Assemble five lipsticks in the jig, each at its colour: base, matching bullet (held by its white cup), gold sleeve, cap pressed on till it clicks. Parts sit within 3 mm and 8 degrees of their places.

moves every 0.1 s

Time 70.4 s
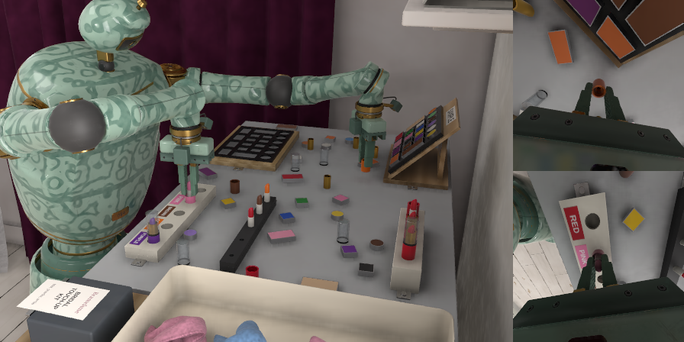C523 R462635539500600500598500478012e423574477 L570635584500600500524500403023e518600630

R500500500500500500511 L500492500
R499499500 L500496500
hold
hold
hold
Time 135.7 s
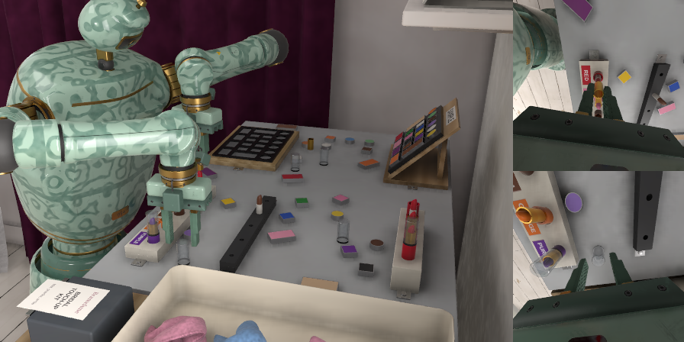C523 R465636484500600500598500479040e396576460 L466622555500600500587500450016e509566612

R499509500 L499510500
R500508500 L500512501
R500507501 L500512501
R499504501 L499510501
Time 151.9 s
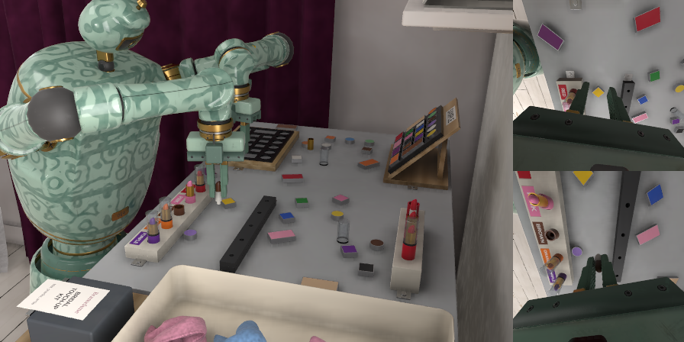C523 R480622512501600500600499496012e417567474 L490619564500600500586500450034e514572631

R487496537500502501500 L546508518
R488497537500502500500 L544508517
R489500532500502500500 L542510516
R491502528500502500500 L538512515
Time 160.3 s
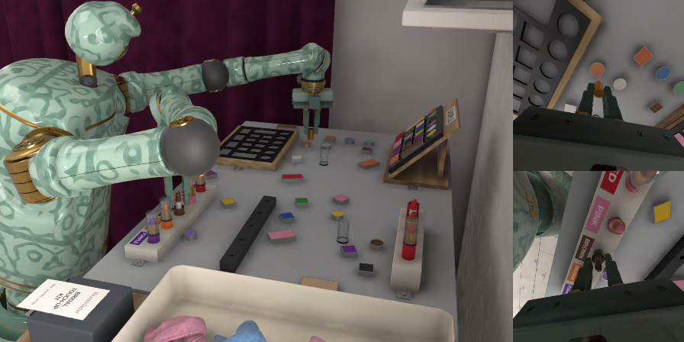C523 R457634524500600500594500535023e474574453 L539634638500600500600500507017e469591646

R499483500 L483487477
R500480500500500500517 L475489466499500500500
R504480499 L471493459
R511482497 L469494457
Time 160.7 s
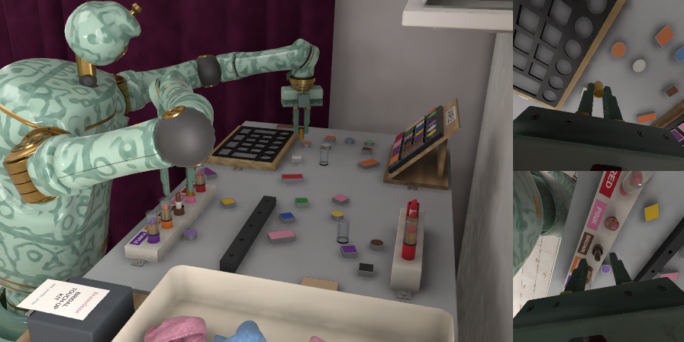C523 R458626524500600500594500535040e472570452 L529629625501600501600499506017e464589651

R523488494 L469494456
R533494492 L469494456
R538498491 L469495455
R539500491 L469495456499500500500
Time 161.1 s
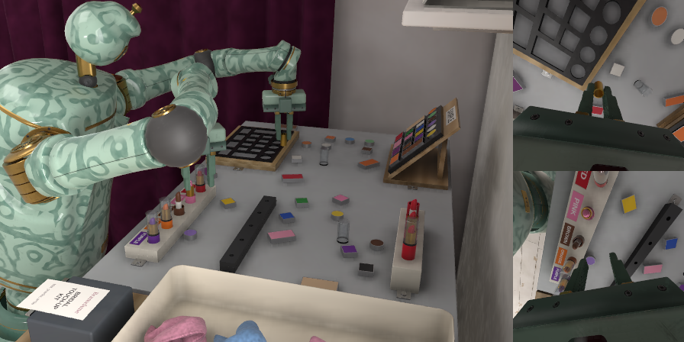C523 R471623521499600501594500535040e470568448 L516627606500600501600500506017e463586652

R540502491 L469494456
R540502491 L469494456
R539502491 L469494456
R540502491 L469494455
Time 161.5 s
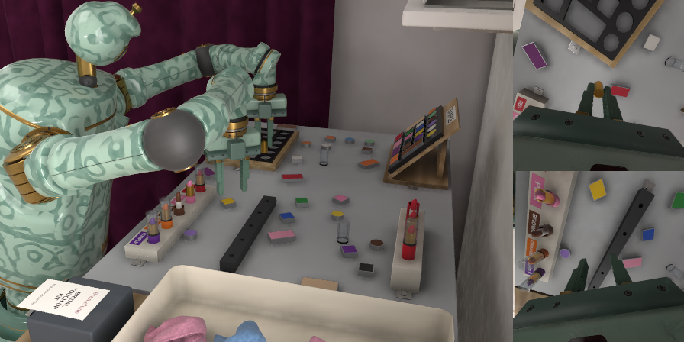C523 R489624517499600501594500535040e469569446 L502624587501600501600499507017e466580648

R539502491 L469494456
R539502491 L469494456
R540502491499500499500 L469494455
R540502492 L469494455
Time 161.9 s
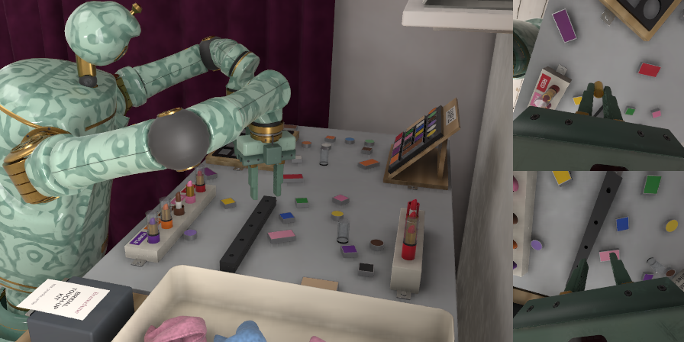C523 R507625513499600500594500535040e471570449 L488622568500600501600500507017e471573636

R539502492 L469494456
R539502491 L469494456
R540503491 L468495456499500500500
R540503492 L469495456
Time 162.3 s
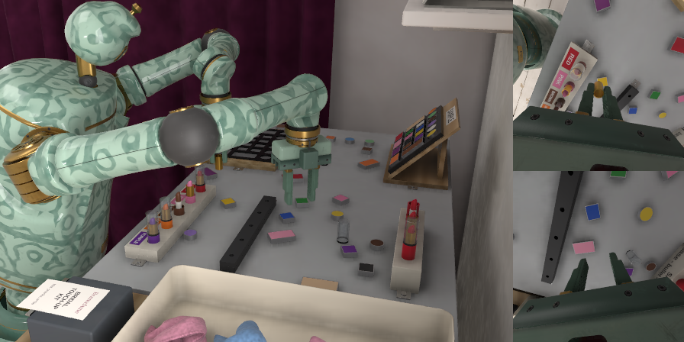C523 R524626509499600500594501535040e474571456 L475620549500600501600500507017e474566620

R540503492 L469494455
R538504492 L469495456
R534507493 L470498457
R527509495 L474501462
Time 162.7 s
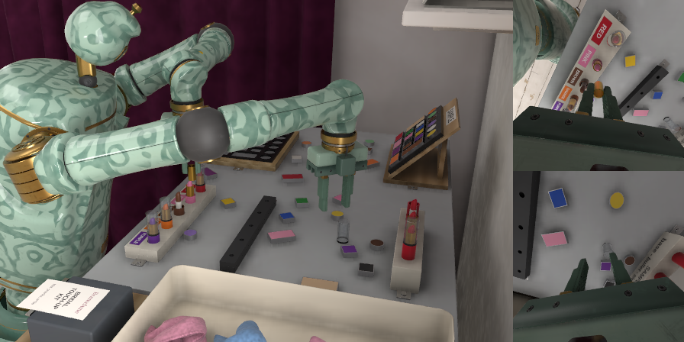C523 R541628505499600500594500535040e478575468 L462618530500600501600500507017e474560600

R516510498 L482506474
R506509500 L491509487498500500500
R501505501 L497506496
hold
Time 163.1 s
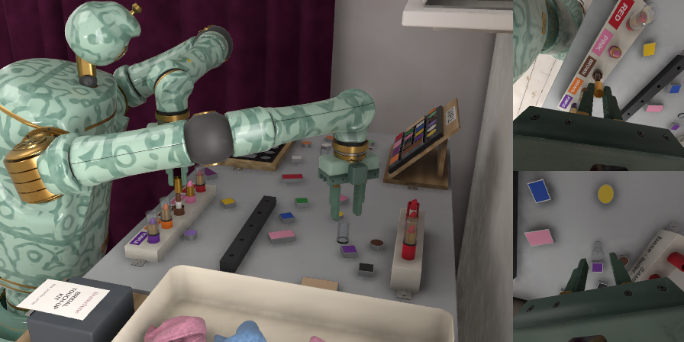C523 R545632505500600500594500535040e480578473 L457621523500600500600500507017e474561592

hold
hold
hold
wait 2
R499502501 L498499501
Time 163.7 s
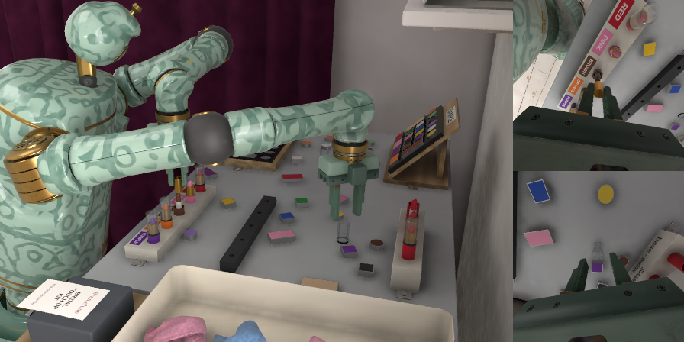C523 R545632505500600500594500535040e480578472 L457621523500600500600500507017e474561593

R498505502 L497500503
R498508502 L498501503
R498510502 L498502502
R499511501 L498505501
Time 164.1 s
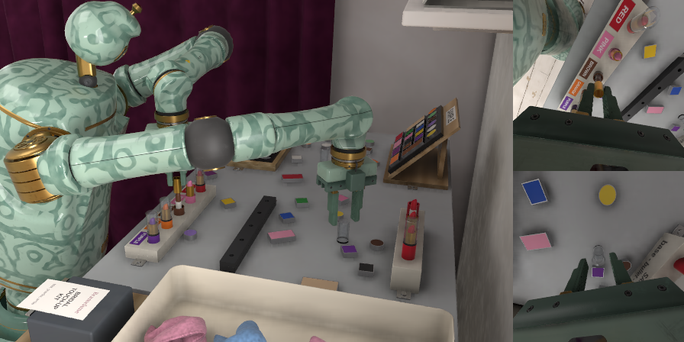C523 R544636506500600500594500535040e480580472 L456622524500600500600500507017e474561593

R499510500 L499508500
R499508500 L499510500
R500506500 L499511500
R500504500 L499510500
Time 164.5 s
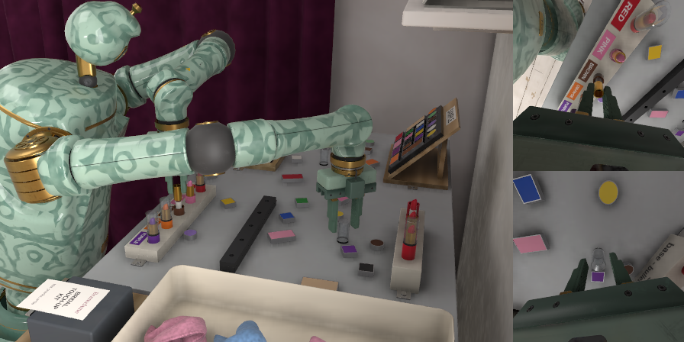C523 R545640506500600500594500535040e480582471 L456627524500600500600500507017e475563593

R499502500 L500508500
hold
hold
R499499500500500500460
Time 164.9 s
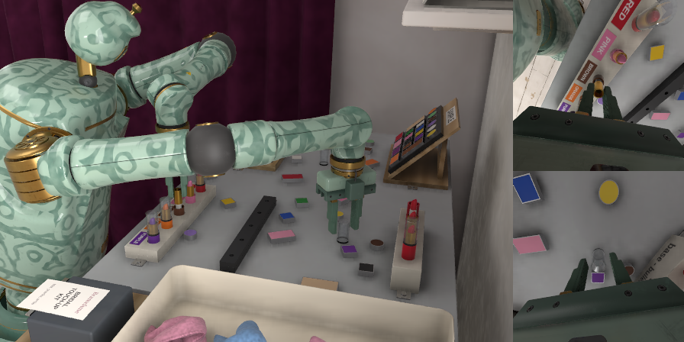C523 R544640506500600500594500535038e480582471 L456628524500600500600500507017e476565593

hold
L499500500
R500499500
hold
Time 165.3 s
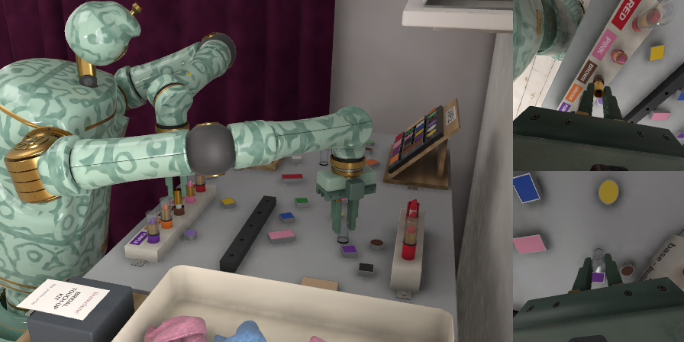C523 R545640506500600500594500535023e480582471 L456628524500600500600500507017e476565593

hold
hold
R499498500 L499506500
R499496500 L499512500e504510499
R499493500 L499513500e504511498
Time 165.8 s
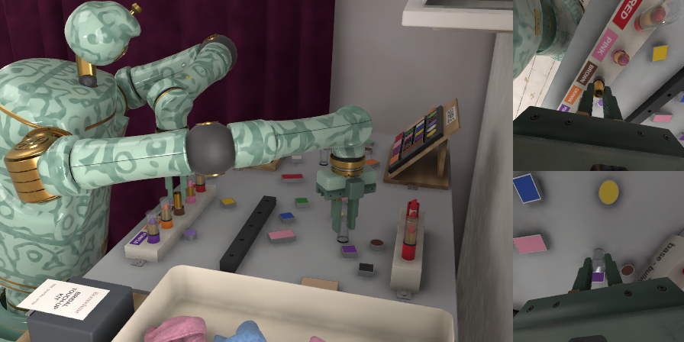C523 R544639506500600500594500535023e480582471 L456631524500600500600500507017e477567592

R499489501 L499512500e503509498
R500486500 L499509500e503508499
R500485500
R500488500 L499503500
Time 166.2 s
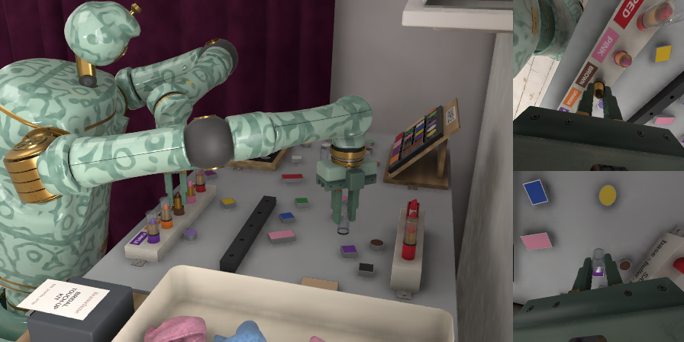C523 R544634506500600500594500535023e480579472 L456633524500600500600500507017e477568592

R500491500 L499501500500501500511
L499500500
L500499500500500500500
hold
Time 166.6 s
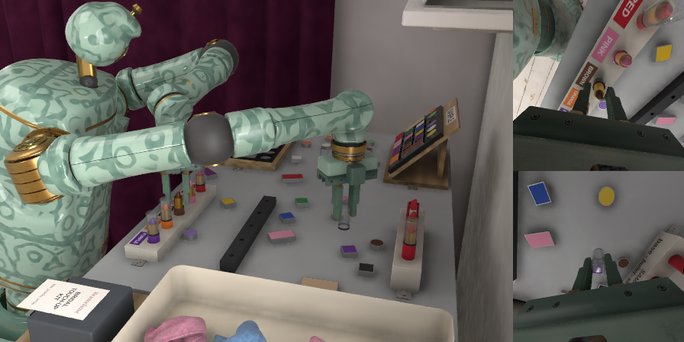C523 R545632506500600500594500535023e480578472 L456633524500600500600500506028e477568592

hold
L499499500
hold
R499499500
hold
L500498500
L499492500
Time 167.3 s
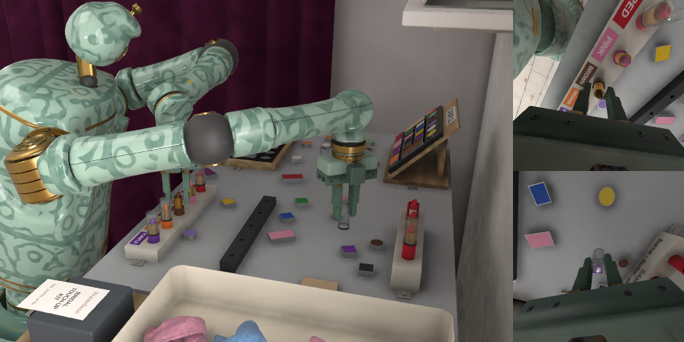C523 R544632506500600500594500535023e480578472 L456632524500600500600500506028e477568592

L499485500
L500478501
L503475504500500500512
L515479515
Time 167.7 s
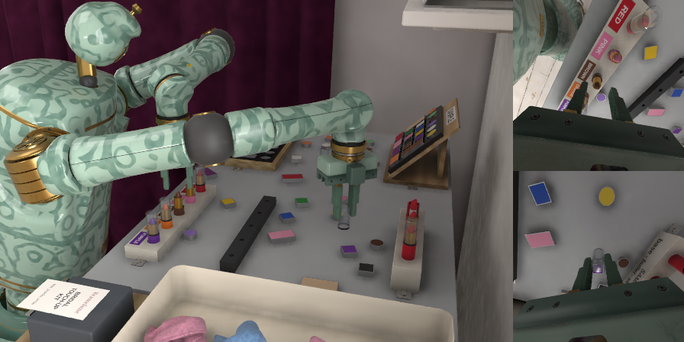C523 R544632506500600500594500535023e480578472 L457623526500600500600500506040e475563594

L527485526
L534493534
R499499501 L536499536
R495494502 L535501536
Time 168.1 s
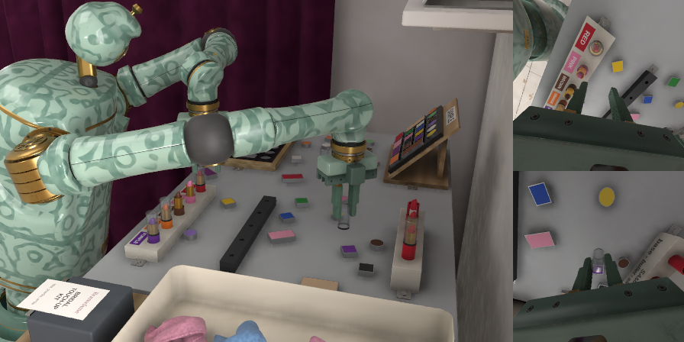C523 R544632506500600500594500535023e480578472 L472620540500600499600500506040e476564610

R488489504 L535502536
R476487509 L536502537
R464487515 L537502537501499500500e497516530
R456488518 L537503537
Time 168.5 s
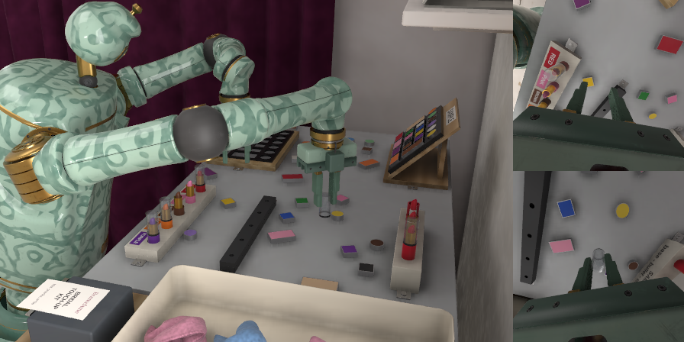C523 R532626511501600500594499535023e477573465 L489622556499600499600501507040e475571625

R453490519 L536503537501500499500
R453492519 L536502536
R453492519 L537502536
R452491519 L537502536
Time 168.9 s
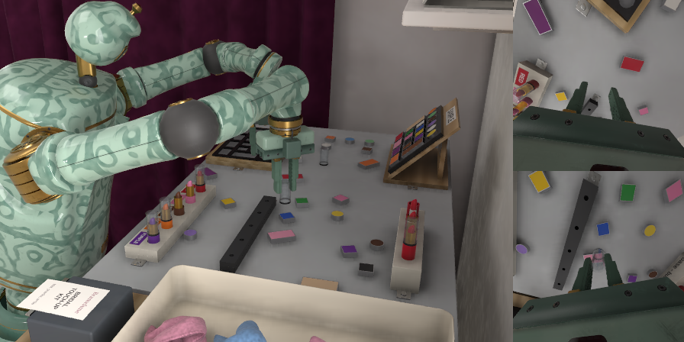C523 R512623519501600500594499535023e474568457 L505623572499600499600501506040e472577635

R453491520 L536502536501500500500
R453492520 L536502536
R453492519 L536502536
R453491519 L536502536
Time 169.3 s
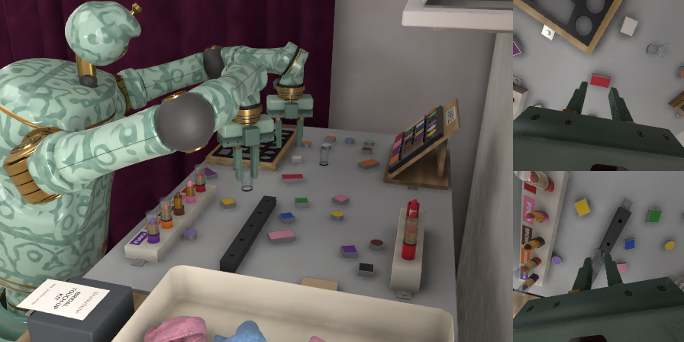C523 R491619527501600500594499535023e472565457 L522624588499600499600501506040e472581638

R453491520 L536502535
R453492520 L536502535501500499500
R453493519 L536502535
R455496518e505500517 L534505532
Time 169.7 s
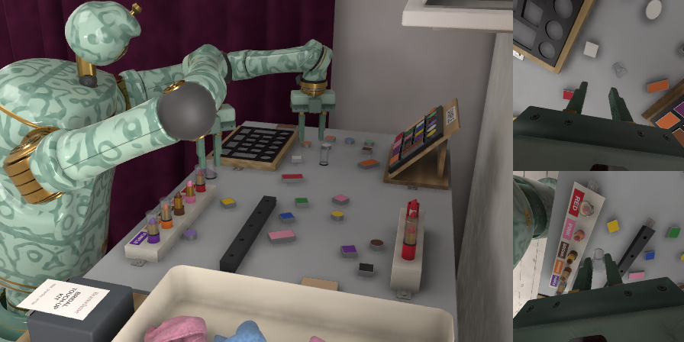C523 R471616535501600500594499535023e472563462 L537626604499600499600501506040e474584635

R460500517 L531508529
R473505512 L520510519
R487507506 L508510507
R495505502 L503505501
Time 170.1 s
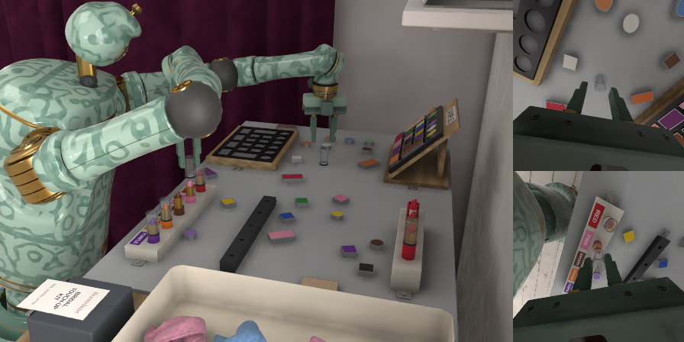C523 R462618539500600500594500535023e474564468 L545631611499600499600501506040e477588630

L501501499501500499500
hold
hold
hold
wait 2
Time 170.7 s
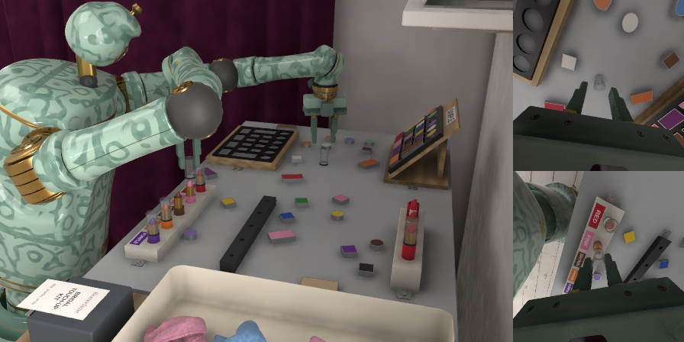C523 R462619539500600500594500535023e475564468 L545631611500600500600500506040e477588630

R499501499 L501503498
R498502499 L502507497
R498503499 L501511497
R499504499 L500514499
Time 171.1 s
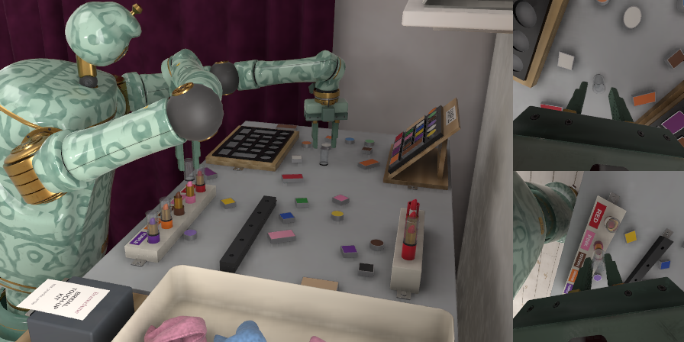C523 R461620539500600500594500535023e475565468 L546635610500600500600500506040e477590629

R499505500 L500514500
R499505500 L500512499
R500505500 L499507499
R499505500 L499503500500500500460
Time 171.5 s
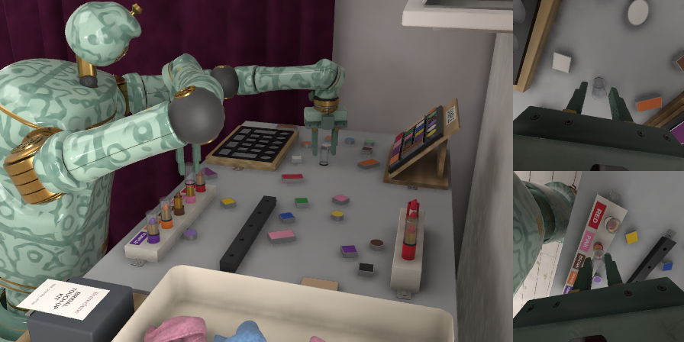C523 R461622539500600500594500535023e475566468 L546640610500600500600500507040e477593630

R499505500
R499504500
R499502500
hold
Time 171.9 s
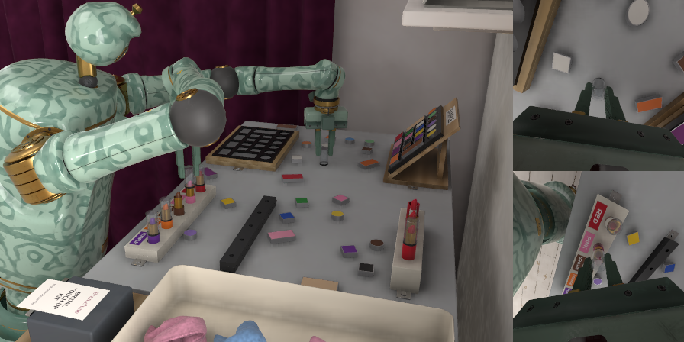C523 R461624539500600500594500535022e476567468 L546640610500600500600500507023e477593630

hold
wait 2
R500507500
R499515500 L499497500
R499516499 L499493500
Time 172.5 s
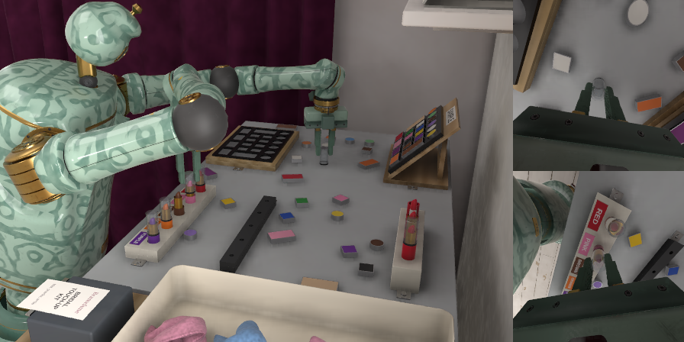C523 R461628539500600500594500535022e477569468 L546639610500600500600500507023e477593630

R499514499 L499488500
R499511500 L499485500
R500514500 L500485500
R500515499 L501489500
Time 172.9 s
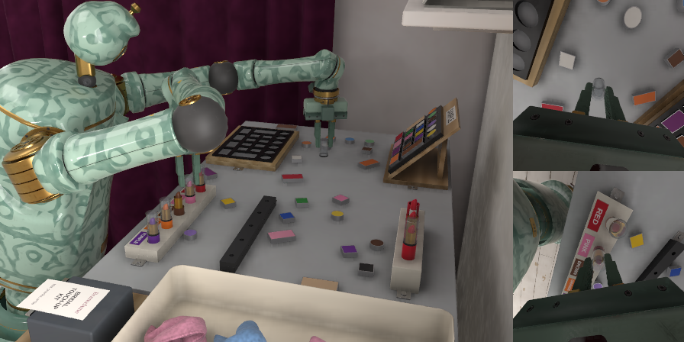C523 R461629539500600500594500534023e477570468 L545633610500600500600500506023e477590629

L501493500
hold
R500513500
R500508500
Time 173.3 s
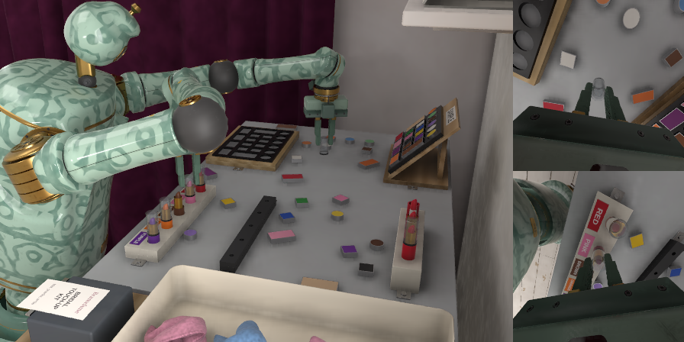C523 R461629539500600500594500535022e477570468 L545632610500600500600500506023e477589629

R500502500500500500511
R500500500
R499497500
hold
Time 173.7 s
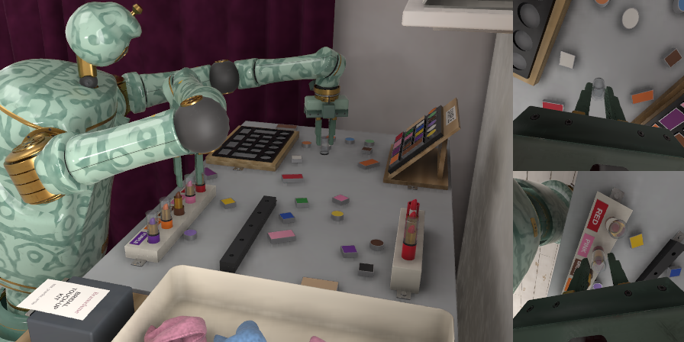C523 R461629539500600500594500534033e477570468 L546632610500600500600500506023e477589629

hold
R500499500
hold
L499499500
hold
R500499500 L499498500
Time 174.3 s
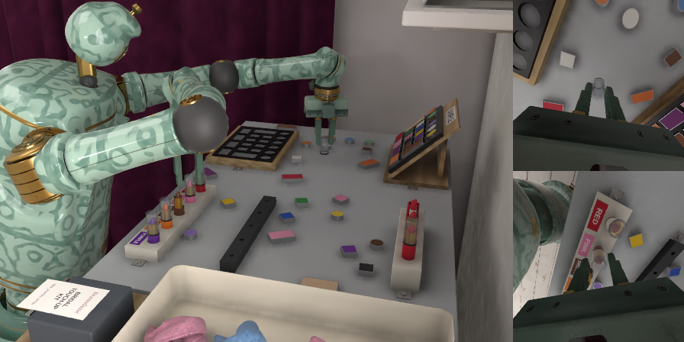C523 R461629539500600500594500534033e477570468 L546632610500600500600500506023e477589629

R499493500 L495493499
R500485500500500500540 L488488496
R505479499500500500540 L474486490
R512476497500500500540 L460487485499500500500
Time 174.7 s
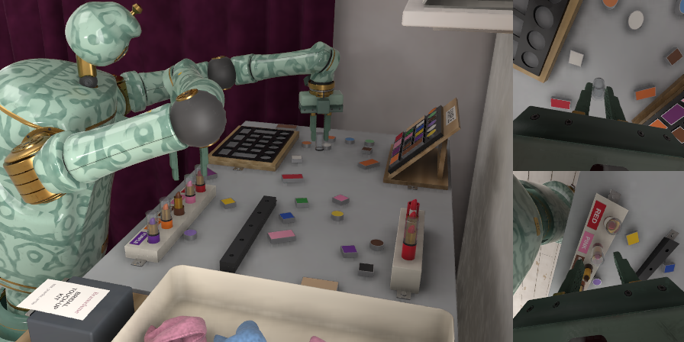C523 R462623539500600500594500534069e475567467 L540627608501600501600499506023e475587634

R525477494500500500511 L451489482
R538480492 L448493481
R545483490 L449494480
R547484490 L449494479
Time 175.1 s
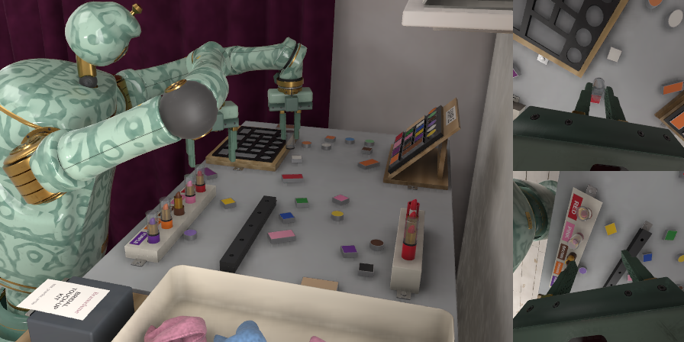C523 R478614536500600500594500535080e473562463 L519624600501600501600498506023e466583647

R547485490 L450493476
R547486490 L451493473
R546489490 L453493470
R542492491 L456493467499500501500
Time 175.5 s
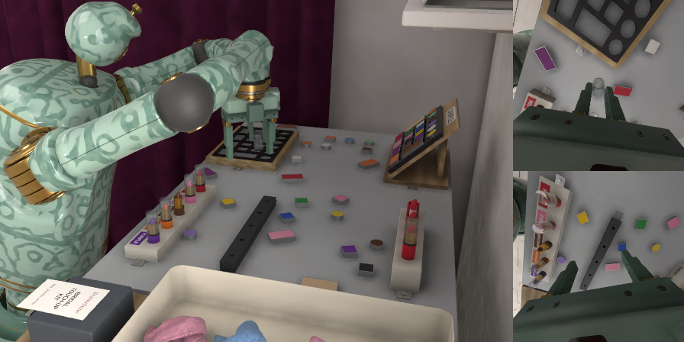C523 R498609532499600500594501535080e471559464 L497621589501600501600499506023e463577650

R531498493 L458492463
R518503496 L461492461
R508504498 L464493459
L466493456499500501500
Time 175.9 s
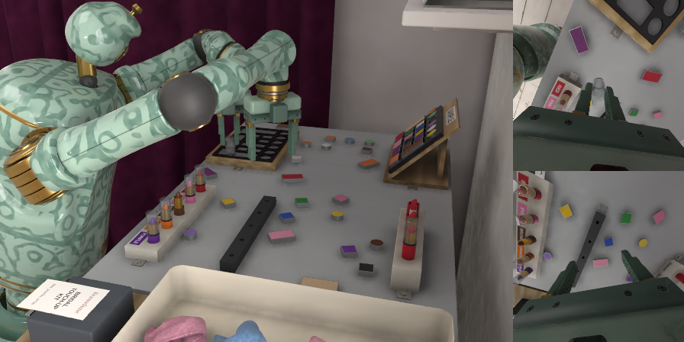C523 R508609530500600500594500535080e472560466 L480618573501600501600499506023e466569642

R500500500 L469492453
L472493452
L475493450
L477493448
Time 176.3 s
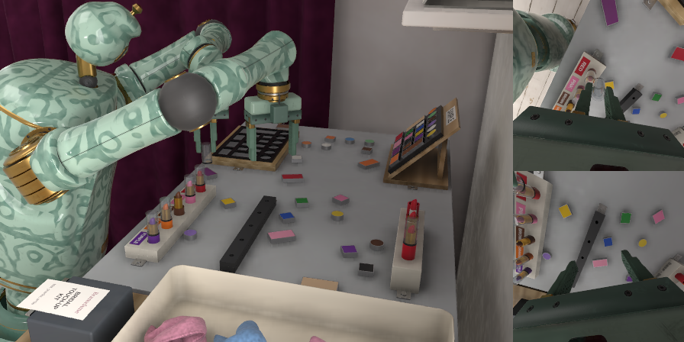C523 R508609530500600500594500535080e472560466 L468615552500600501600500506023e471560623

L478494447
L479496449
L481502452e502498450
L483509456
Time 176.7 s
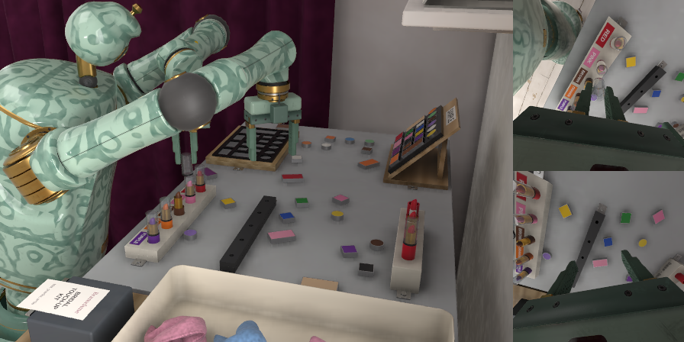C523 R508609530500600500594500535080e472560466 L459613531499600501600500506023e472556601

L489513471
L495513488499500499500
L498508497
L499503499499500500500
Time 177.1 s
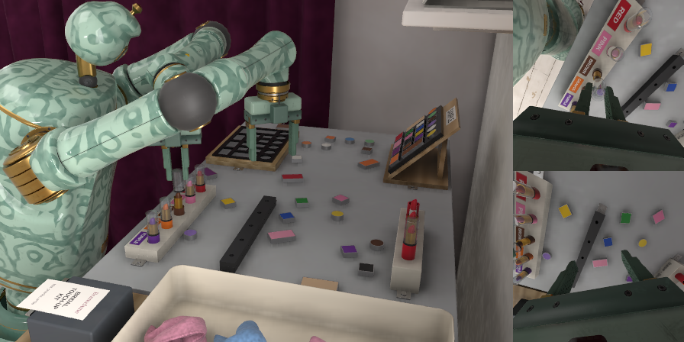C523 R508609530500600500594500535080e472560466 L457618523500600501600500506023e473558593

L499500499
hold
hold
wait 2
L498499501
